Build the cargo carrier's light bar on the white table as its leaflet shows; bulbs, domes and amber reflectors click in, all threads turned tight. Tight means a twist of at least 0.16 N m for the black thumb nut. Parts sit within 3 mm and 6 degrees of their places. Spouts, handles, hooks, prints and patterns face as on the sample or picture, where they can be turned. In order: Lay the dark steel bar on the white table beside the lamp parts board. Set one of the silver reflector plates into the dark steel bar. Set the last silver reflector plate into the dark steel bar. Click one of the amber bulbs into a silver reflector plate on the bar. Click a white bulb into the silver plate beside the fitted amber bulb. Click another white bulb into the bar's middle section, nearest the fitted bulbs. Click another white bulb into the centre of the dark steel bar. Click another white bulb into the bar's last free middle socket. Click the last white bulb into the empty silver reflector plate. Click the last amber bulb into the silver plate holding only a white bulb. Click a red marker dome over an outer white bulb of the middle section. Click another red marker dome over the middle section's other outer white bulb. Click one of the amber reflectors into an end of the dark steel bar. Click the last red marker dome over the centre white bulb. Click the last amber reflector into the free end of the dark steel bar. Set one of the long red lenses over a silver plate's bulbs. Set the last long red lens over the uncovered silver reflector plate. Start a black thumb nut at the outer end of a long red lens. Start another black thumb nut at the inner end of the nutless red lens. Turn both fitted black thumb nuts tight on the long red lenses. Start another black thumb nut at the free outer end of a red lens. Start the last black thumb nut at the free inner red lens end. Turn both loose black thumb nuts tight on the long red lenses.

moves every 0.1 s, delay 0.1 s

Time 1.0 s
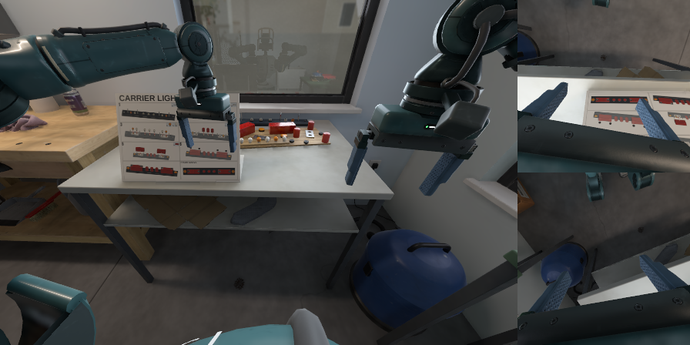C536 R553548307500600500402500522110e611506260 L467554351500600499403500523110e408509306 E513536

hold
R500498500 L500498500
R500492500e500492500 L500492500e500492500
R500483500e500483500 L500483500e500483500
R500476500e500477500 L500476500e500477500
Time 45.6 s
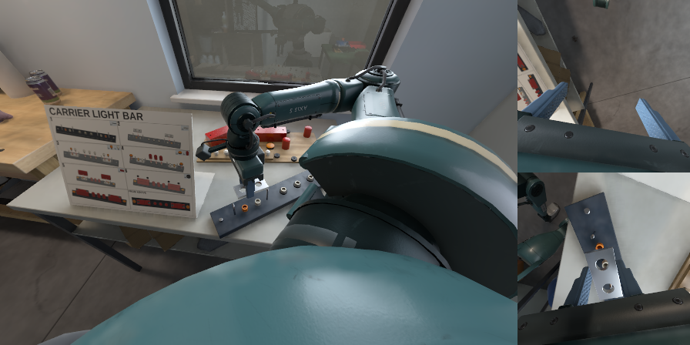C546 R490597323500600500456500590040e560539349 L374551255501600500438500422110e388506182 E448546

R500534498500495501500
R500522499500498500500
R500510500
R500503500
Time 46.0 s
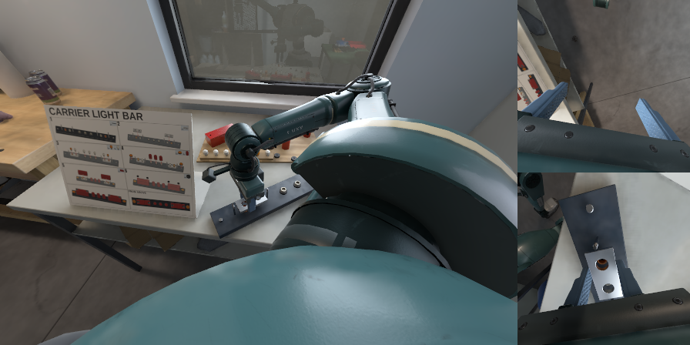C546 R490607322500600500452500588040e559542349 L374551255501600500438500422110e388506182 E448546

hold
hold
R500502500
R500505501
R500506501
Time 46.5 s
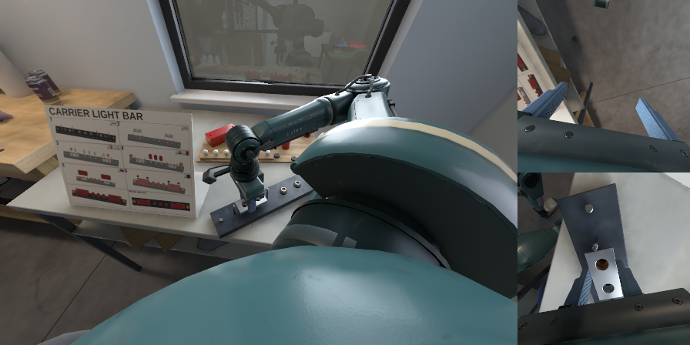C546 R490608323500600500452500588040e559542349 L374551255501600500438500422110e388506182 E448546

R500505500
hold
R500503500
hold
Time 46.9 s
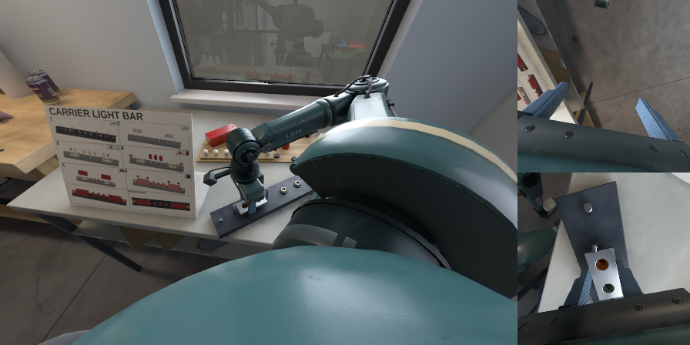C546 R490610323500600500452500588040e559543349 L374551255501600500438500422110e388506182 E448546

hold
hold
R500504500
R500508500
R500508500
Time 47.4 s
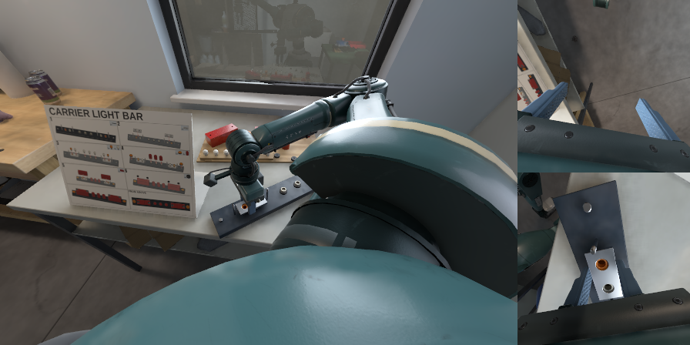C546 R490612323500600500452500588040e559543350 L374551255501600500438500422110e388506182 E448546

R500505500
hold
hold
R500501500500500500511
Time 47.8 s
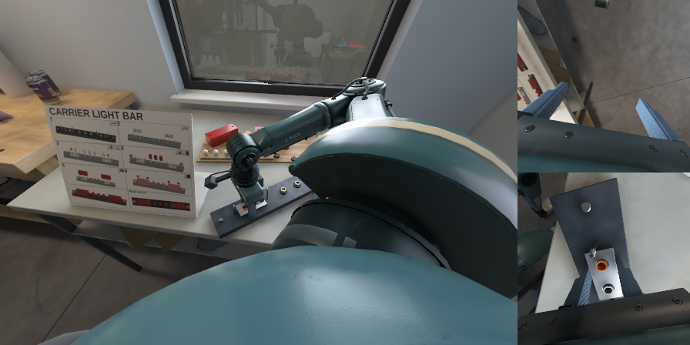C546 R490612323500600500452500588040e559544350 L374551255501600500438500422110e388506182 E448546

hold
hold
hold
R500499500
R500491500
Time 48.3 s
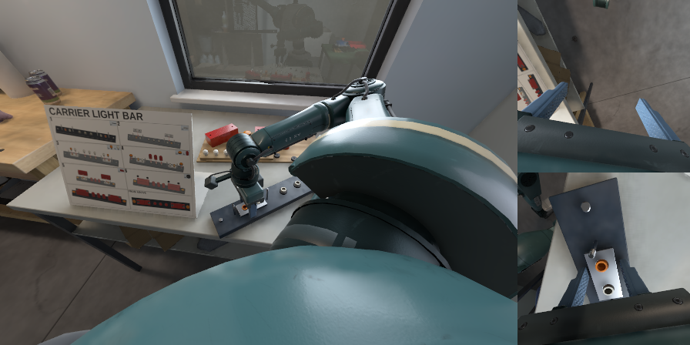C546 R490613323500600500452500588051e559544350 L374551255501600500438500422110e388506182 E448546

R500481502
R501473511
R502470521500500500481
R503472534
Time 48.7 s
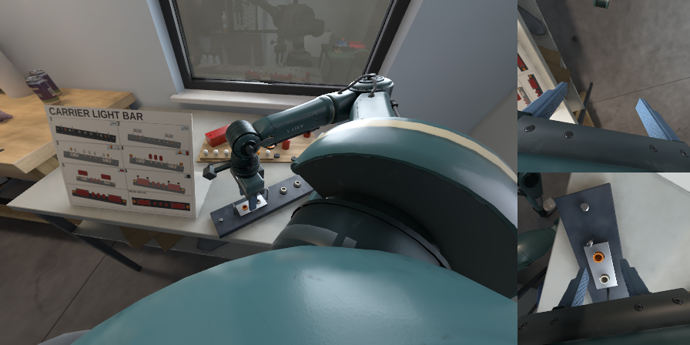C546 R490603327499600500452500588049e562541348 L374551255501600500438500422110e388506182 E448546

R504477544
R506486551
R506493555
R507498556
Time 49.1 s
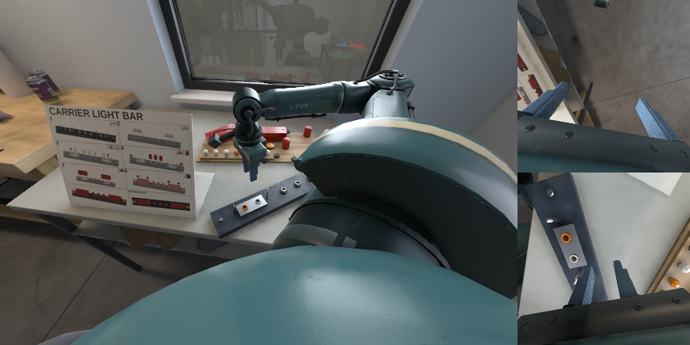C546 R492596347499600500452500588032e568539345 L374551255501600500438500422110e388506182 E448546

R506500556
R506501557
R506502557
R506506554
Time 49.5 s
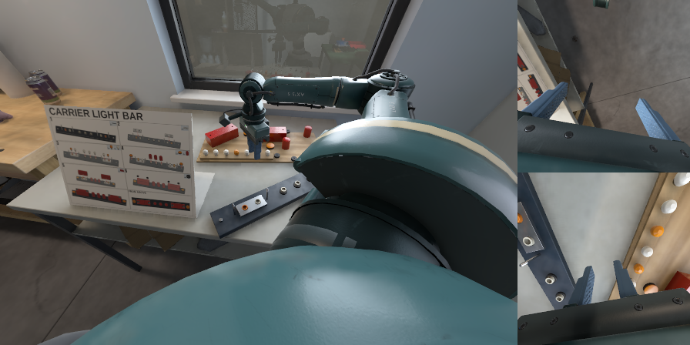C546 R495596371499600499452500588032e566539346 L374551255501600500438500422110e388506182 E448546

R505511548e488500507
R503515532e491500505
R501515516e494500503
R500510505
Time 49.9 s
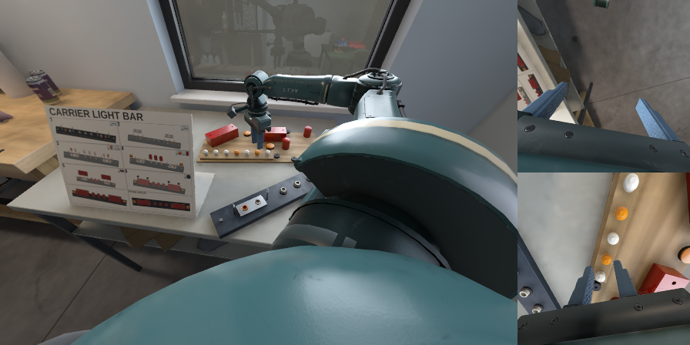C546 R496601385499600499452500588032e562540348 L374551255501600500438500422110e388506182 E448546

hold
hold
hold
hold
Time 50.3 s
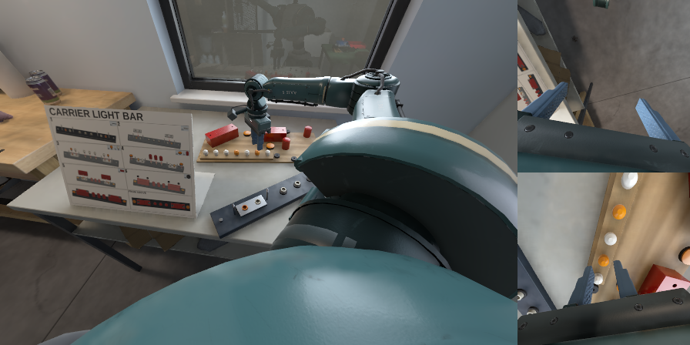C546 R496602385499600500452500588032e562540348 L374551255501600500438500422110e388506182 E448546

R500507500
R500514500
R500519500
R500519500
R500515500
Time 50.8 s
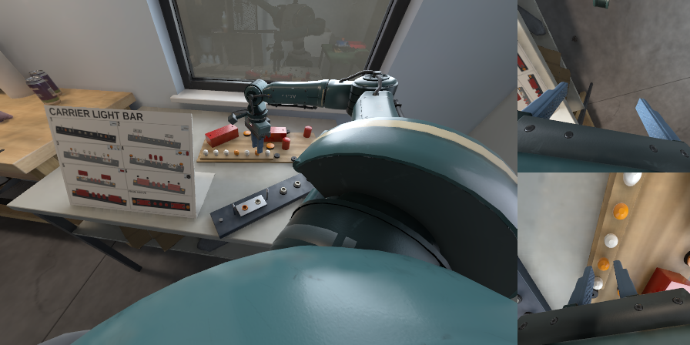C546 R496609385499600500452500588032e561541349 L374551255501600500438500422110e388506182 E448546

R500510500
hold
hold
R500500500
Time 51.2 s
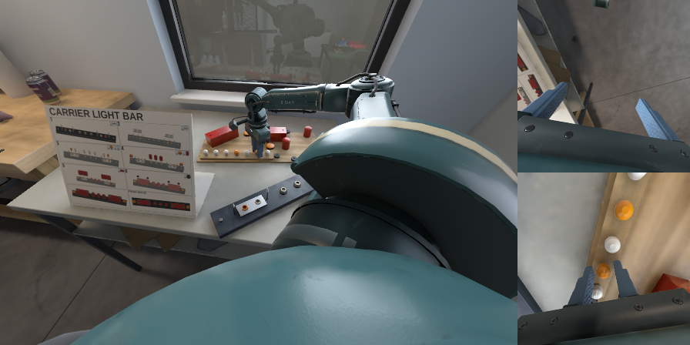C546 R496611385499600500452500588032e561542349 L374551255501600500438500422110e388506182 E448546

R500500500500499500480
hold
hold
hold
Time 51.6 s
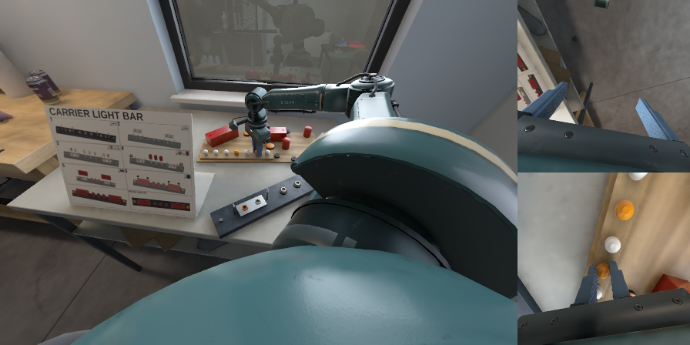C546 R496611385499600500451500587018e561542349 L374551255501600500438500422110e388506182 E448546

hold
hold
R500500500500500500492
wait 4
R499492500
R499482499
R499474491
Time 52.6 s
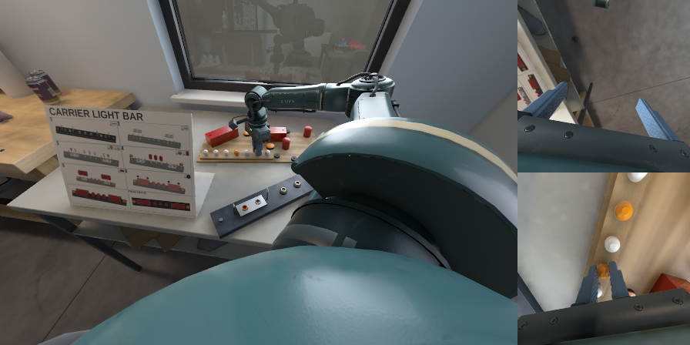C546 R496608385499600500451500587018e561541349 L374551255501600500438500422110e388506182 E448546

R497472481
R495480466
R493490453500501500500
R492497445
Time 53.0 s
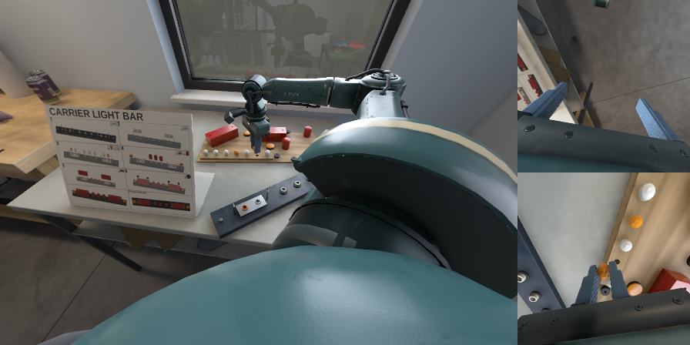C546 R494600372499600500451499587018e566540347 L374551255501600500438500422110e388506182 E448546

R492499443
R493500443
R493501443
R492501443
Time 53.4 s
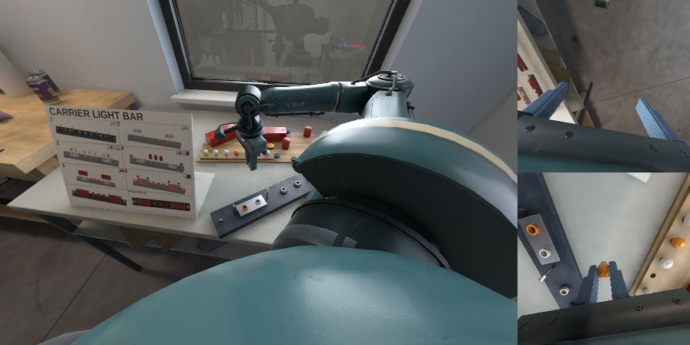C546 R491599345499600501452499588018e567540346 L374551255501600500438500422110e388506182 E448546

R492501443
R492502446e482500509
R493505451e477501510
R495508466e482501508
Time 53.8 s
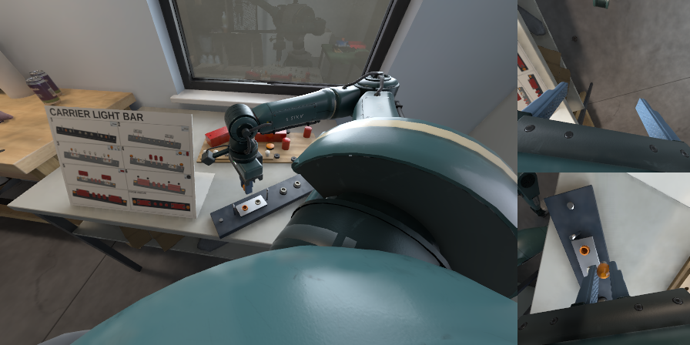C546 R488601326499600501452499588018e559541349 L373551255501600500438500422110e388506182 E448546

R498511482e490504504
R500508494
hold
R500500500
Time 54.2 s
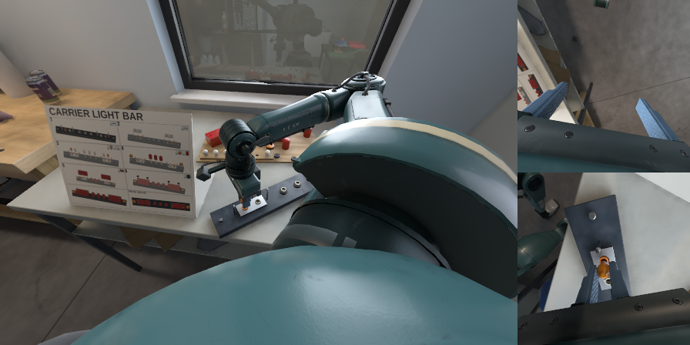C546 R488603321499600500452500588018e557541350 L374551255501600500438500422110e388506182 E448546

hold
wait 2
R500503500
R500506500
R500508500
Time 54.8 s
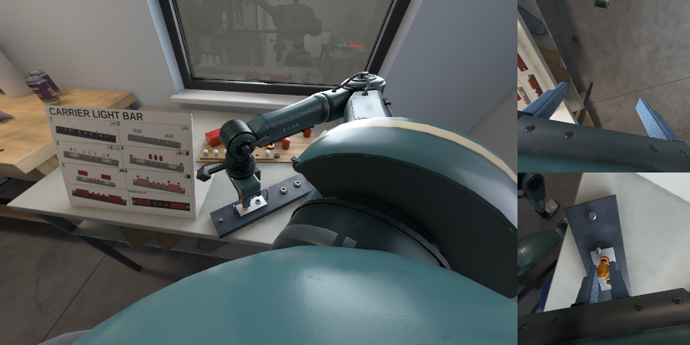C546 R488605321500600500452500588018e557542351 L374551255501600500438500422110e388506182 E448546

R500507501
hold
R500501500
hold
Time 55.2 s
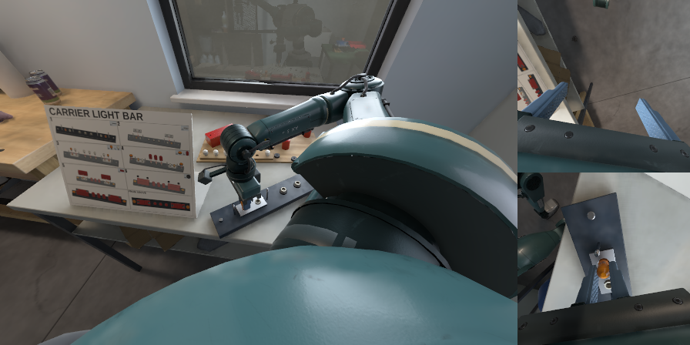C546 R488606321499600500452500588018e557542350 L374551255501600500438500422110e388506182 E448546

hold
R500508500
R500515500
R500516500
R500518500
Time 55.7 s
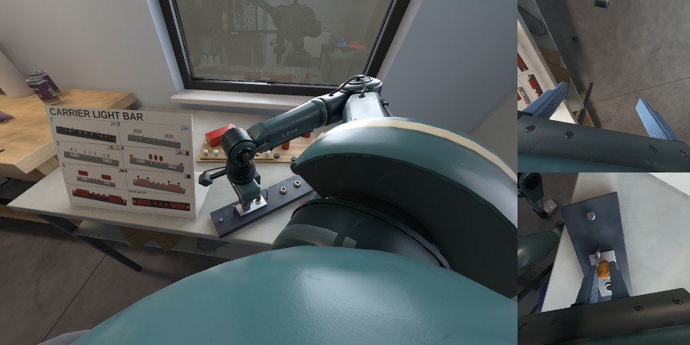C546 R487608322499600501452499588018e556543351 L373551255500600500438500422110e388506183 E448546

hold
R500517500
R500510500
R500504500
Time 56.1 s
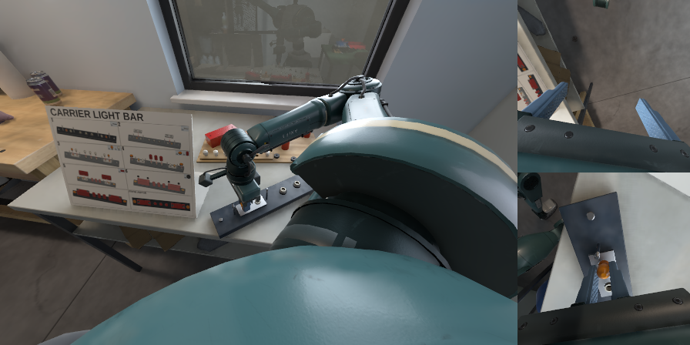C546 R487608322499600501452499588018e556543351 L373551255501600500438500422110e388506182 E448546

R500500500
R500498500
hold
hold
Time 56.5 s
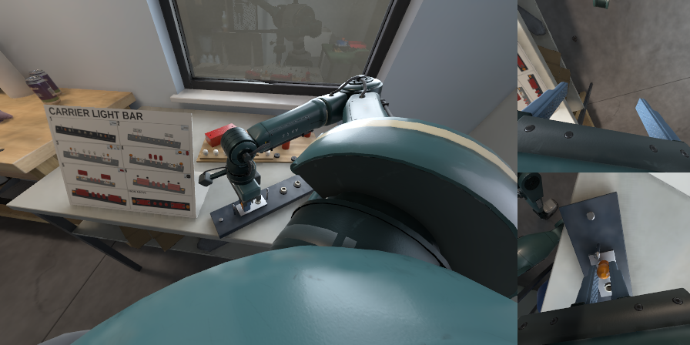C546 R488608321499600501452499588018e556543350 L374551255501600500438500422110e388506182 E448546

hold
hold
R500500500500500500500
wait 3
R500500500500500500512
hold
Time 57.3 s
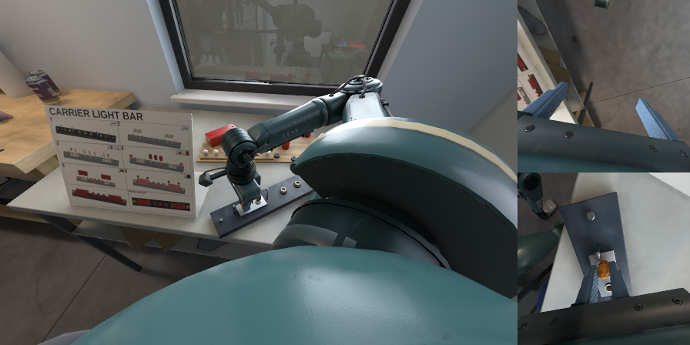C546 R487608321499600501452498588024e556543351 L374551255501600500438500422110e388506182 E448546

hold
hold
R500496500
R500487500
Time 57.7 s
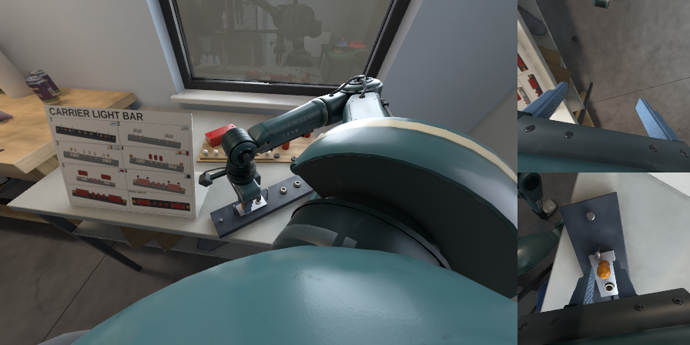C546 R488607321499600501452499588030e557543350 L374551255501600500438500422110e388506182 E448546

R501477502
R502471508499499499500
R505470517499499499503
R508473530500500500500
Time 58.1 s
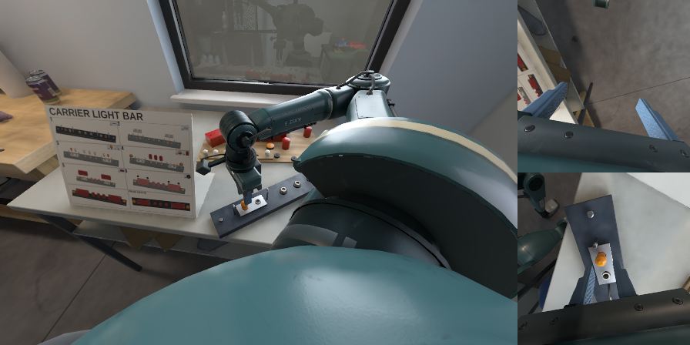C546 R489595326500600500451500587033e560540349 L374551255501600500438500422110e388506182 E448546

R512477541
R515483548
R516488552
R516493554
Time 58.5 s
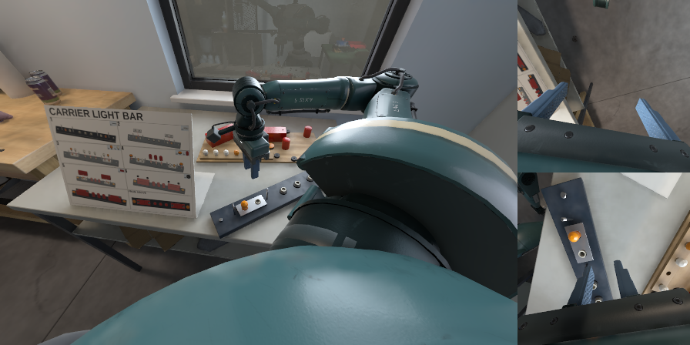C546 R494589344499600500451499587033e570538344 L374551255501600500438500422110e388506182 E448546

R516498555
R517503555
R516507554
R516512552
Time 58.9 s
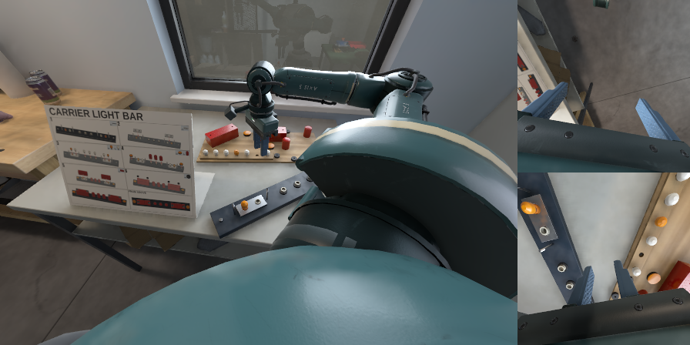C546 R502589369499600500451500587033e573538342 L374551255501600500438500422110e388506182 E448546

R515517548
R512523540
R508525529
R504523516
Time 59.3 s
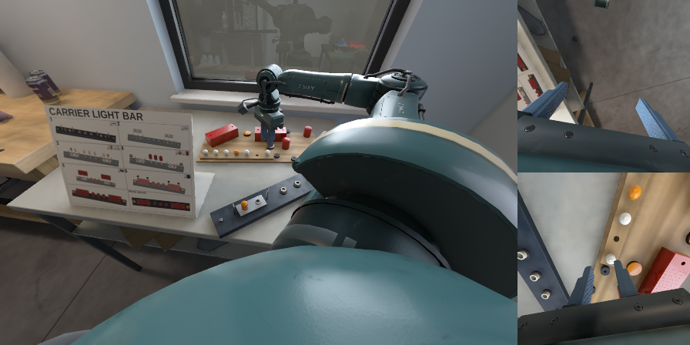C546 R506597383499600500451500587033e571539344 L374551255501600500438500422110e388506182 E448546

R502517507
R500509502
hold
hold
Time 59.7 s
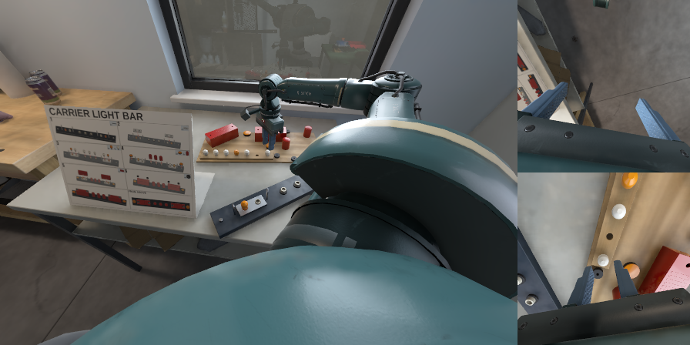C546 R507602385499600500451499587033e570540344 L374551255501600500438500422110e388506182 E448546

R500500499
hold
R500503500
R499509500
R499514500
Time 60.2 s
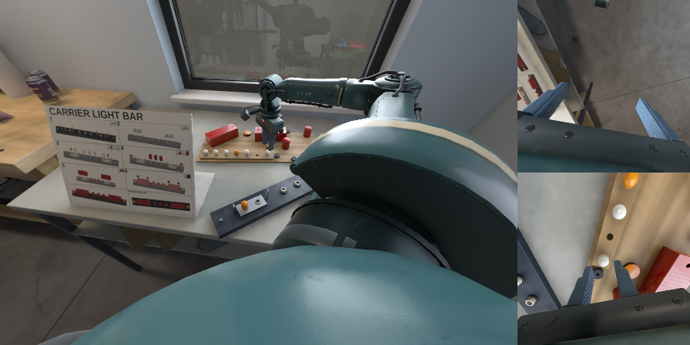C546 R506603385499600500451499587033e570540344 L374551255501600500438500422110e388506182 E448546

R500518499499500499500
R501518500
R501514500500500500500
R500508500
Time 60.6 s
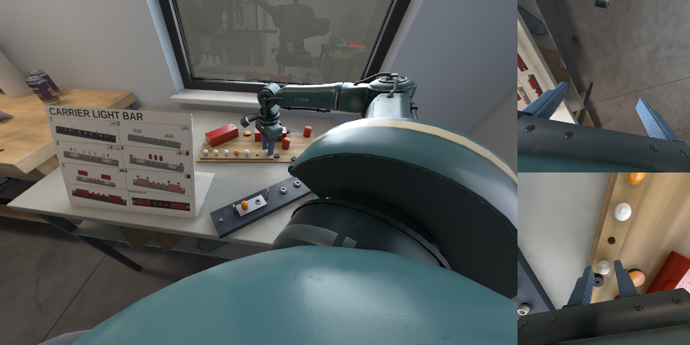C546 R506610385499600500451500587033e569541345 L374551255501600500438500422110e388506182 E448546

R500504499
hold
hold
R500500500500500500479
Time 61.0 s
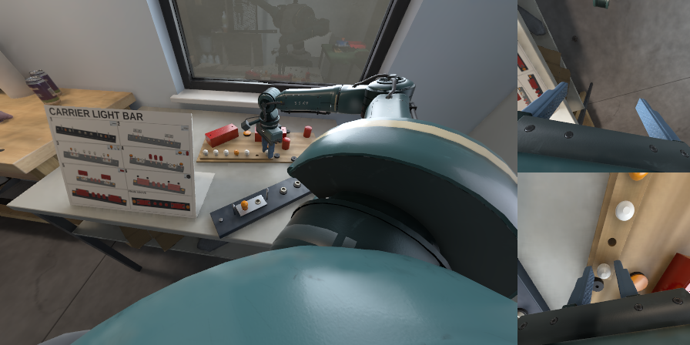C546 R506611385499600500451500587033e569541345 L374551255501600500438500422110e388506182 E448546

hold
hold
hold
hold
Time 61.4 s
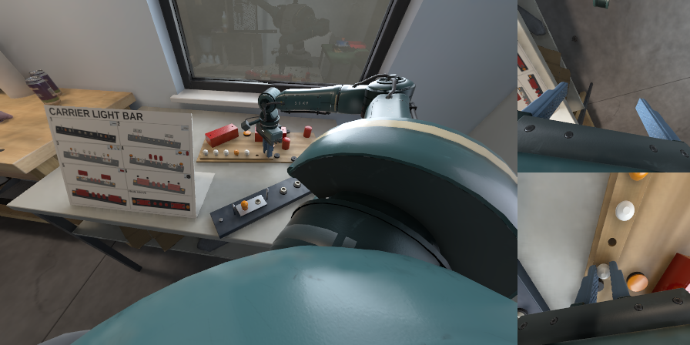C546 R506611385499600500451500587019e569541345 L374551255501600500438500422110e388506182 E448546

hold
R500500500500500500492
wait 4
R500491500
R500481500
R499472497
R498467491
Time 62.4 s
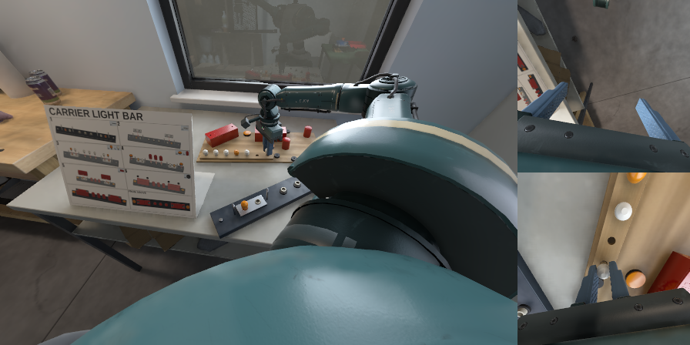C546 R506605384499600500451499587019e570540344 L374551255501600500438500422110e388506182 E448546

R496466481
R495469472
R494474462
R492478454
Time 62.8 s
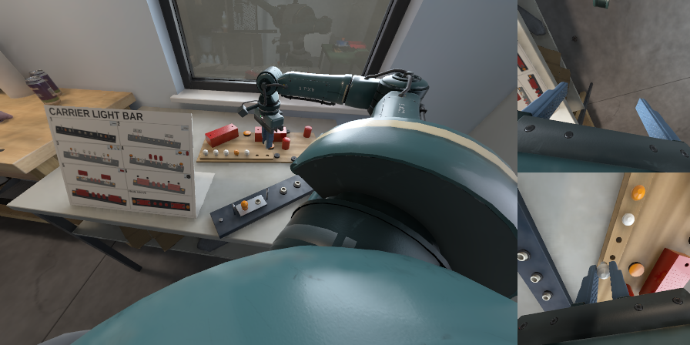C546 R504592373499600501451499587019e574538342 L374551255501600500438500422110e388506182 E448546

R491485448
R491491446
R491498445
R491504444
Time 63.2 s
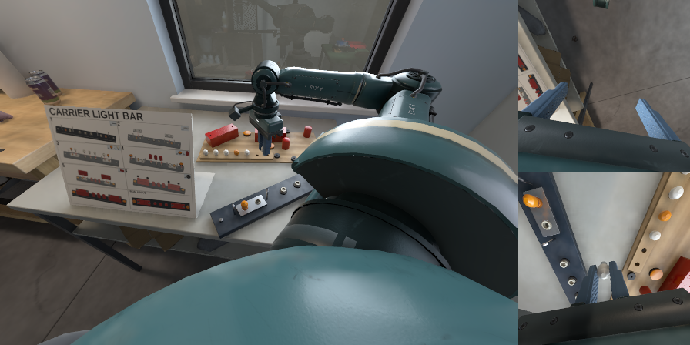C546 R502587354499600501451499587019e576538340 L374551255501600500438500422110e388506182 E448546

R491512446
R492519451
R494527460
R496531470
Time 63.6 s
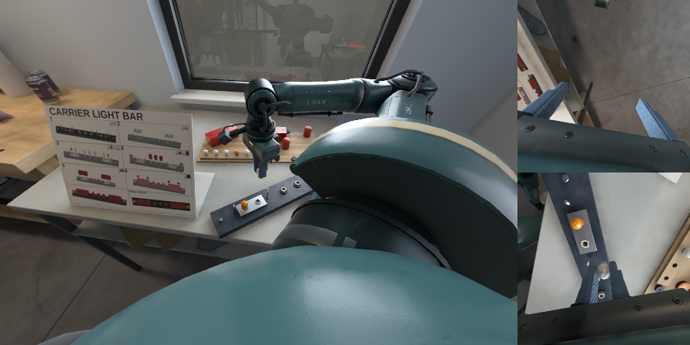C546 R498595331500600501451499587019e572539343 L374551255501600500438500422110e388506182 E448546

R497527482
R499520492
R500511498
R500504500
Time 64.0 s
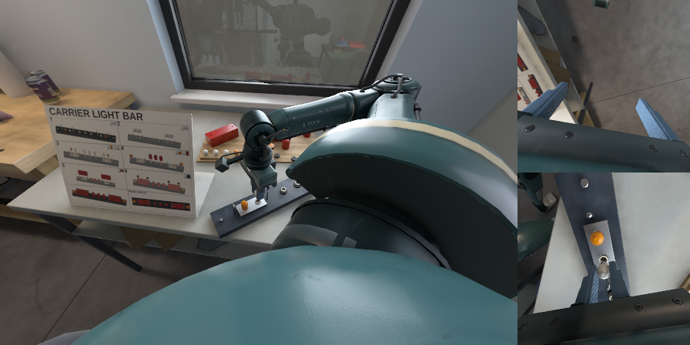C546 R497603326500600500451500587019e570541344 L374551255501600500438500422110e388506182 E448546

hold
hold
R500503501
R500506501
R500507500
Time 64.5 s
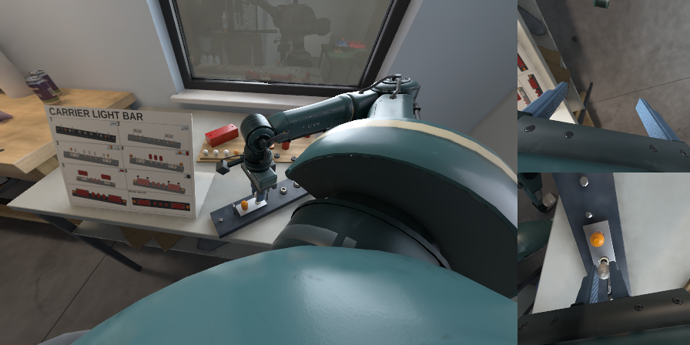C546 R497605327500600500451500587019e570541344 L374551255501600500438500422110e388506182 E448546

R499506500
R499504500
R500502500
hold
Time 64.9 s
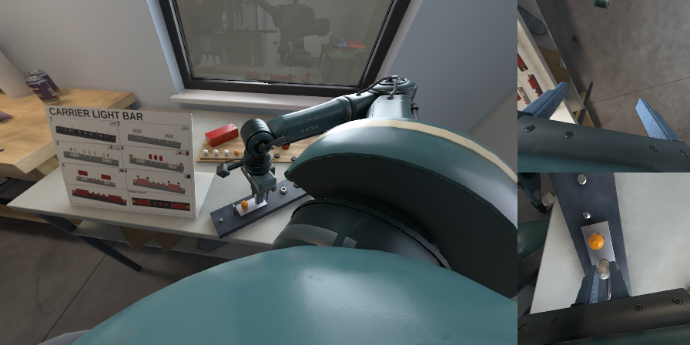C546 R497607327500600500451500587019e570541344 L374551255501600500438500422110e388506182 E448546

hold
R500508500
R500515500
R500516500
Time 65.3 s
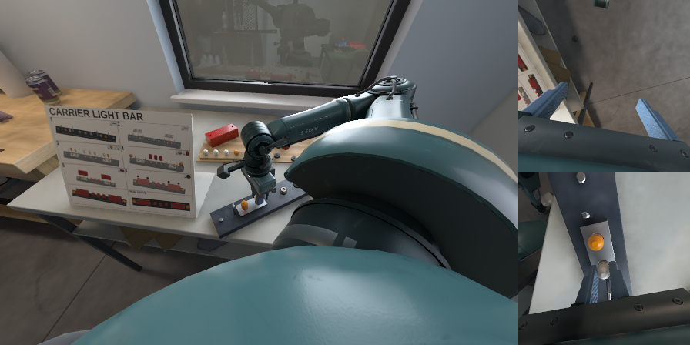C546 R497608327500600501451499587019e569542345 L373551255501600500438500422110e388506183 E448546

R500518500
hold
R501517500
R501511500
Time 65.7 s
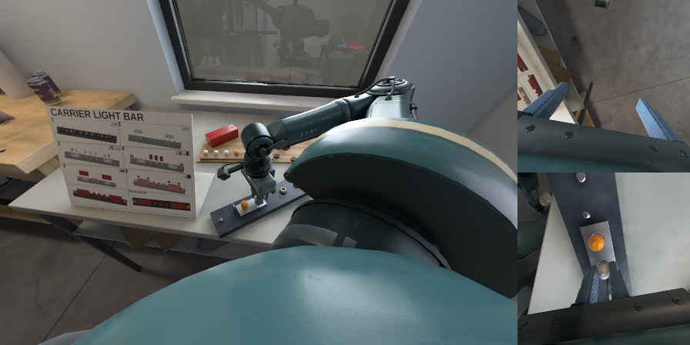C546 R497608327499600501451498587019e569542345 L373551255501600500438500422110e388506183 E448546

R500504500
R500501500
R500499500
hold
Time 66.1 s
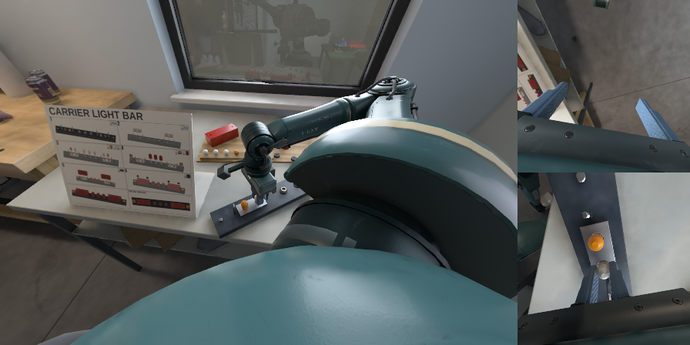C546 R497608327499600501451499587019e570542344 L374551255501600500438500422110e388506182 E448546

hold
hold
R500498500499500500512
hold
hold
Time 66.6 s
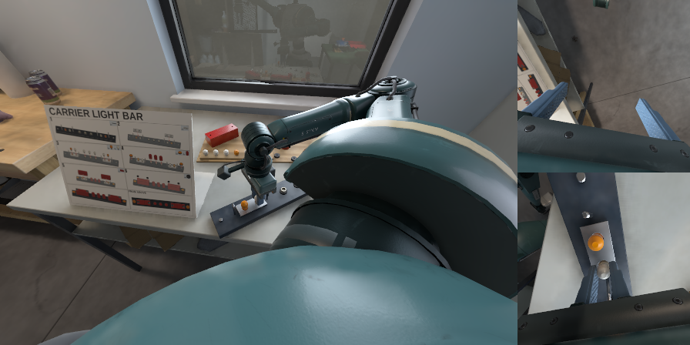C546 R497608327499600500451499587031e570542344 L374551255501600500438500422110e388506182 E448546

R500500500
R500496500
R500488500
R499477503
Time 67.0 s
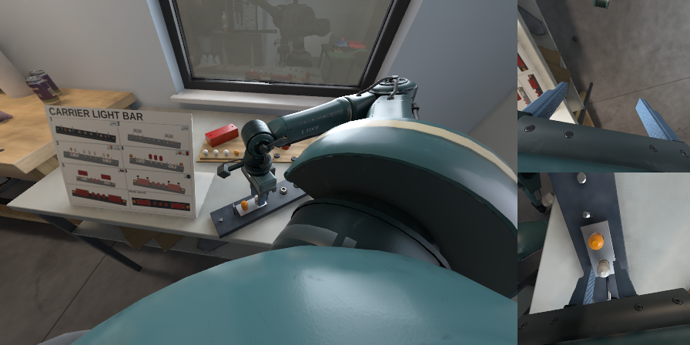C546 R497605327499600500451500587031e570541344 L374551255501600500438500422110e388506182 E448546

R498466507
R497463516500500499503
R495467527
R493477537
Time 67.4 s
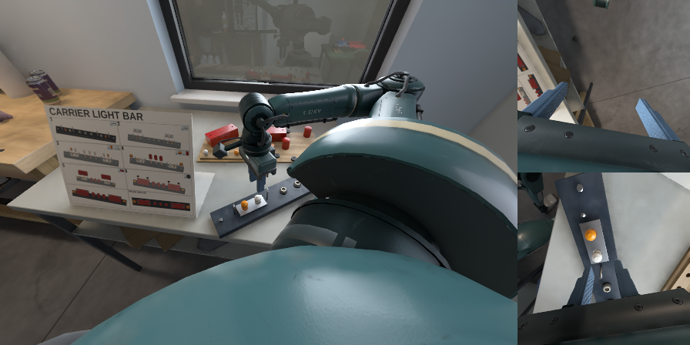C546 R496591333500600500451500587034e571539344 L374551255501600500438500422110e388506182 E448546

R491488543
R491495548
R490499551
R490502552
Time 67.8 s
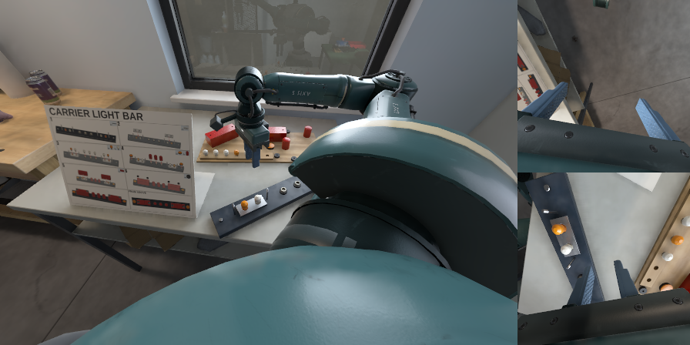C546 R492588352500600499451501587034e567540346 L374551255501600500438500422110e388506182 E448546

R490505552
R491508552
R491513550e480502509
R492520545
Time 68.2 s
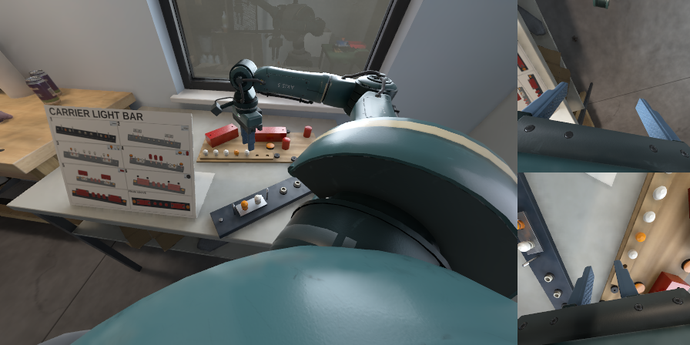C546 R487592376500600499451501587034e559542350 L374551255501600500438500422110e388506182 E448546

R493525537
R495526524
R498521512
R499514504
